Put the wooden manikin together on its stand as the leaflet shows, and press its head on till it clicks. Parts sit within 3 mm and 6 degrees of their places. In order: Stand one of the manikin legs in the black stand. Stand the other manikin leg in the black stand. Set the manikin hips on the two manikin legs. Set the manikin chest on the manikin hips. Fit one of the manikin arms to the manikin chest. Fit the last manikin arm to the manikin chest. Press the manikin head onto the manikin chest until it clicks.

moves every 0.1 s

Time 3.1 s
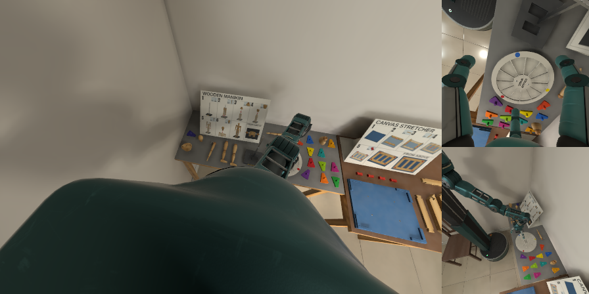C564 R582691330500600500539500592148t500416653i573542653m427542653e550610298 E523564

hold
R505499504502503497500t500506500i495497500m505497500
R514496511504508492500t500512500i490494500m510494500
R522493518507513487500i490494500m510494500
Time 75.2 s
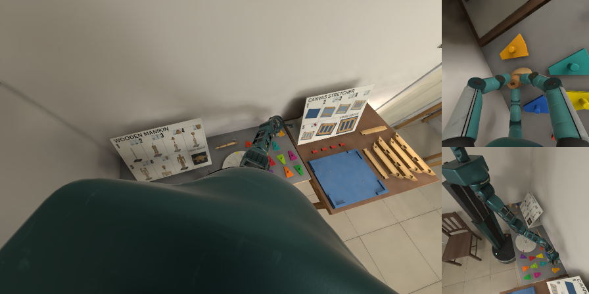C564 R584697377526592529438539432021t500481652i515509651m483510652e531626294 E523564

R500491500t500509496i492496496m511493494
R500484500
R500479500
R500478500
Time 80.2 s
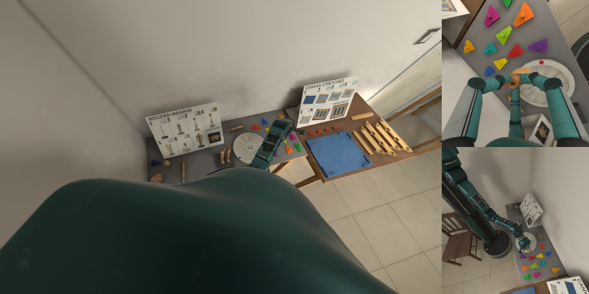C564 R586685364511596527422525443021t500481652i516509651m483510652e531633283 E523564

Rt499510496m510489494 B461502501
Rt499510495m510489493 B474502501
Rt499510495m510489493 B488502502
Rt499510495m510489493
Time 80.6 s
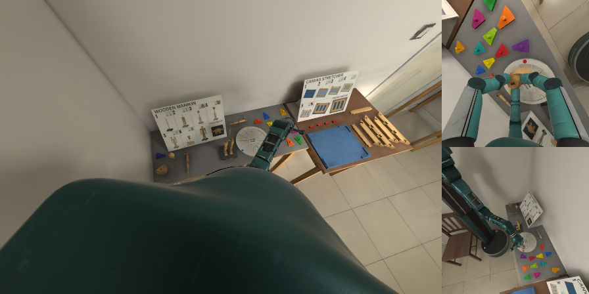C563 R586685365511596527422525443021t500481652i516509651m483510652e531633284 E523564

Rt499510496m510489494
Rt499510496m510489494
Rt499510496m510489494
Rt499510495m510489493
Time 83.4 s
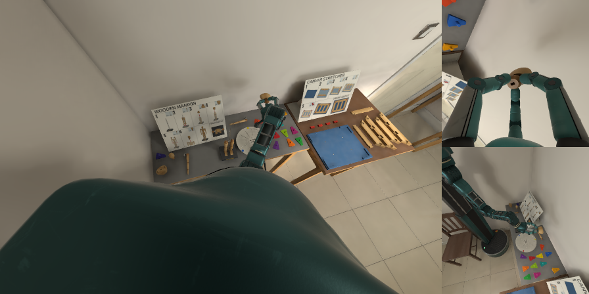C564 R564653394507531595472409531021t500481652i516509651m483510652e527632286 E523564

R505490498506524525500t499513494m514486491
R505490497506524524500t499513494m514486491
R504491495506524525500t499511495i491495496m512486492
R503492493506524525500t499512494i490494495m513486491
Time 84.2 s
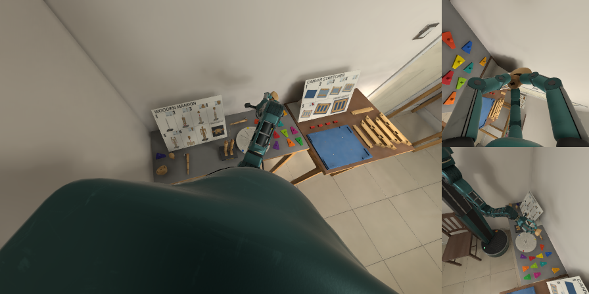C564 R567646388545536581556417506021t500481652i516509651m483510652e525633286 E523564

R492496487505521528500t499512495m514485491
R489497486504520529500t499513494m514485490
R486499485503519529500t499514494m513485491
R482499484501519529500t499514494m513485491
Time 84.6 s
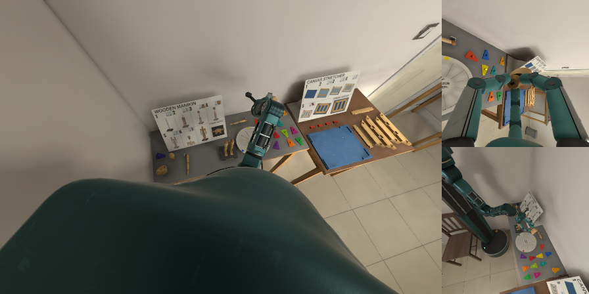C564 R562645382550552569582446481021t500481652i516509651m484509652e524634284 E523564

R478500484500518530500t499513494m513485491
R475500483499516530500t499512494m513485491
R472500482498515530500t499512494m513485491
R469499481496514530500t499513494m513485491
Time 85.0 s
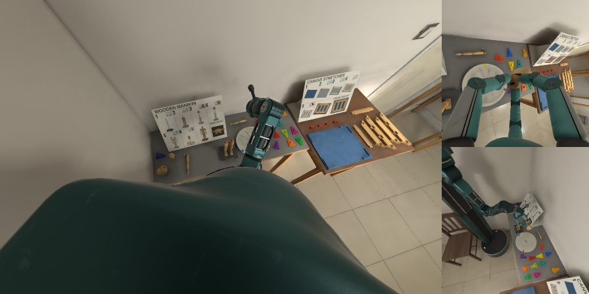C564 R552646375538572558590483461021t500481652i516509651m484509652e523635283 E523564

R465497481495514530500t499513494m513485491
R463496479494513530500t499513494m513485491
R462494478492511530500t499513494m513485491
R461492477491510529500t499513494m513485491
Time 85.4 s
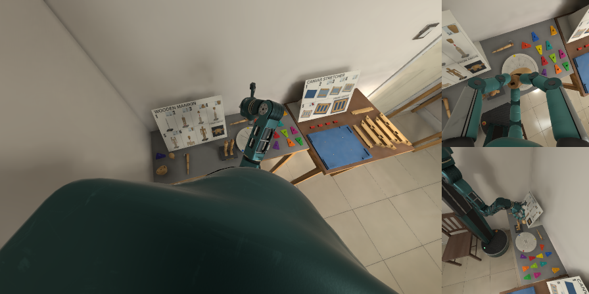C564 R536644366513588546581517444020t500481652i516509651m484509652e522636281 E523564

R460490476490509528500t499513494m513485491
R461490476490507527500t499513494m513485491
R465489478490506524500t499513494m513485491
R474494482491504518500t499513494i491494495m513485491
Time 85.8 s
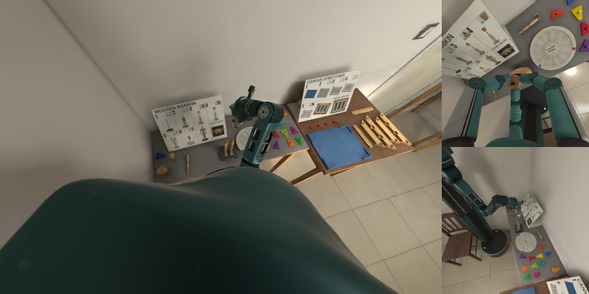C564 R519640356483593533564536432021t500481652i516509651m484509652e521637279 E523564

R485503490495502510500t499512495i492495496m512486492
R494510496498501504500t499510495i493496497m510488493
R499509499t499509496i494496497m509489494
R500505500t499510495i494496497m509489494
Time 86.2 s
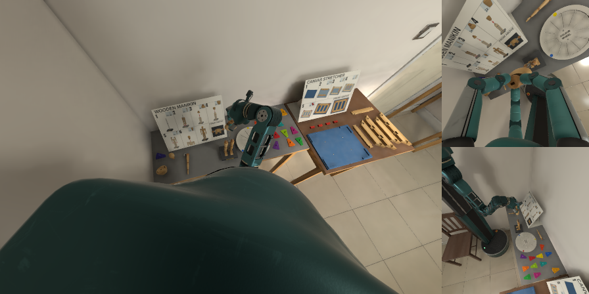C564 R515643353475592529559538429021t500481652i516509651m483510652e520638277 E523564

Rt499510495i494496497m509489494
Rt499510495i494496497m509489494
Rt499510496m509489494
Rt499510496m509489494
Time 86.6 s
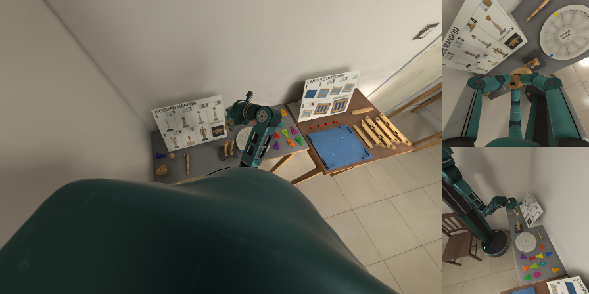C564 R515643353475592529559538429021t500481652i516509651m483510652e520638277 E523564

Rt499510496m509489494
Rt499510496m509489494
R500500500t499510496m509489494
R500503501499500499500t499510495m509489494
R500505501t499510495m509489494
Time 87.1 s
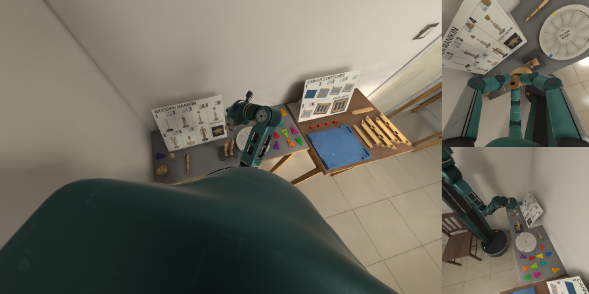C564 R515644353476593528560537429021t500481652i516509651m483510652e520638277 E523564

R499506500t499510495i494496497m509489494
R500506500t499510496i494496497m509489494
R500504500t499510496i494496497m509489494
R500503500t499510496i494496497m509489494
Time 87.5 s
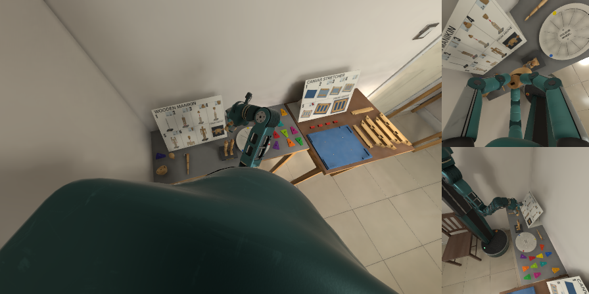C564 R515646353476593528560537429021t500481652i516509651m483510652e519639276 E523564

R500503500t499510496i494496497m509489494
R500503500t499510496i494496497m509489494
R500502500t499510495i494496497m509489494
Rt499510495i494496497m509489494
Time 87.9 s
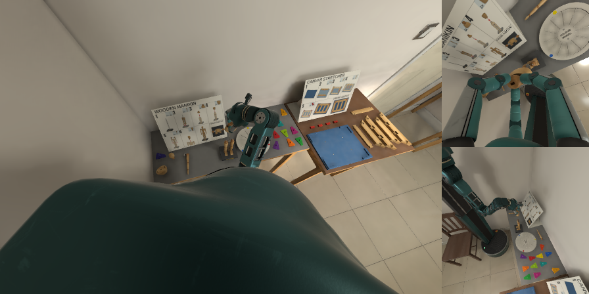C564 R515647353476593528560537429021t500481652i516509651m483510652e519639275 E523564

Rt499510495i494496497m509489494
Rt499510496i494496497m509489494
Rt499510496i494496497m509489494
Rt499510496i494496497m509489494
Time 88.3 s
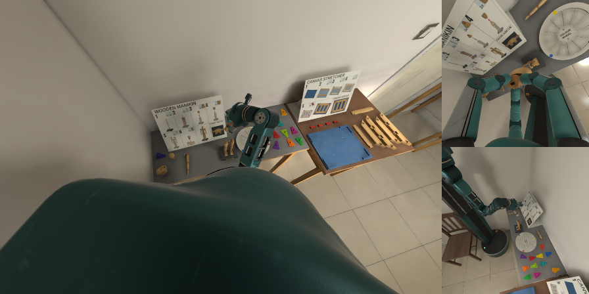C564 R515647353476593528560537429021t500481652i516509651m483510652e519639275 E523564

R500501500t499510496i494496497m509489494
R500505500t499510496i494496497m509489494
R500509500t499510495i494496497m509489494
R500512499t499510495i494496497m509489494
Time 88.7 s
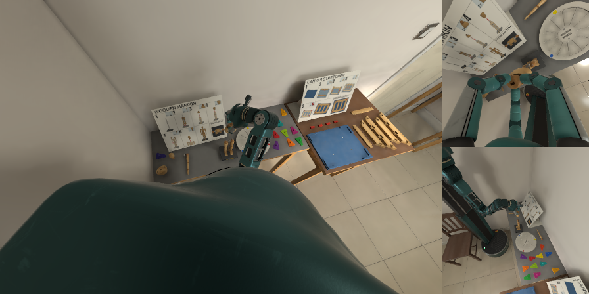C564 R515650353476593528560537429021t500481652i516509651m483510652e518640274 E523564

R500515499t499510495i494496497m509489494
R500518500t499510496i494496497m509489494
R500521500t499510496i494496497m509489494
R500526500t499510496i494496497m509489494
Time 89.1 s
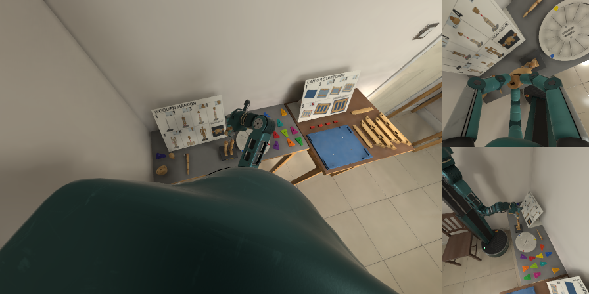C564 R515658353476593528560537429021t500481652i516509651m483510652e517641271 E523564

R500528500t499510496i494496497m509489494
R500528500t499510496i494496497m509489494
R500525499t499510496i494496497m509489494
R500520500t499510495i494496497m509489494
